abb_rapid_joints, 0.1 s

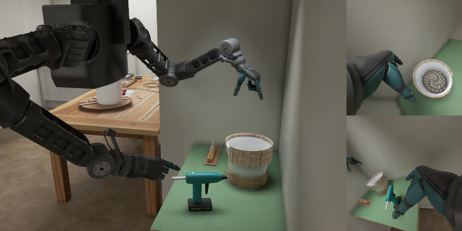R joints 62 95 -123 130 -119 -20 -124, 296 -228 273, 3 86 -52, 100 -4 -1, 72, tips 15 -12 123, 15 105 124, 6 43 75, -10 40 66. L joints 19 43 -9 113 46 -83 5, 539 312 371, -1 2 -100, -95 31 2, 72, tips 15 12 123, 16 -105 124, 6 -43 75, -10 -40 66. Torso joints 664. Camera 570 -1093 735, -24 92 -31, 97 25 -2
T_ROB_R: MoveAbsJ [62.0,95.4,-122.9,129.6,-118.6,-20.5,-123.8], vmax, fine, tool0;
T_ROB_R: g_MoveTo 71.7;
T_ROB_R: Set_thumb [15.1,-12.3,123.0];
T_ROB_R: Set_index [15.5,105.5,123.8];
T_ROB_R: Set_middle [6.3,43.3,74.7];
T_ROB_R: Set_ring [-10.0,40.0,66.0];
T_ROB_L: MoveAbsJ [18.9,42.9,-8.9,112.8,46.3,-82.5,5.2], vmax, fine, tool0;
T_ROB_L: g_MoveTo 71.6;
T_ROB_L: Set_thumb [15.1,12.3,123.0];
T_ROB_L: Set_index [15.5,-105.5,123.8];
T_ROB_L: Set_middle [6.3,-43.2,74.7];
T_ROB_L: Set_ring [-10.0,-40.2,65.9];
Set_torso [663.7];

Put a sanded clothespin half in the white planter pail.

T_ROB_R: MoveAbsJ [62.0,95.3,-123.0,129.5,-118.4,-20.6,-124.0], vmax, fine, tool0;
T_ROB_R: g_MoveTo 71.4;
T_ROB_R: Set_thumb [14.9,-12.0,123.1];
T_ROB_R: Set_index [15.7,105.6,124.2];
T_ROB_R: Set_middle [6.3,43.3,74.6];
T_ROB_R: Set_ring [-10.0,40.0,65.9];
T_ROB_L: MoveAbsJ [9.6,39.7,-5.2,117.9,43.6,-80.6,3.4], vmax, fine, tool0;
T_ROB_L: g_MoveTo 71.3;
T_ROB_L: Set_thumb [15.0,11.9,123.1];
T_ROB_L: Set_index [15.7,-105.6,124.2];
T_ROB_L: Set_middle [6.3,-43.2,74.6];
T_ROB_L: Set_ring [-10.0,-40.2,65.8];
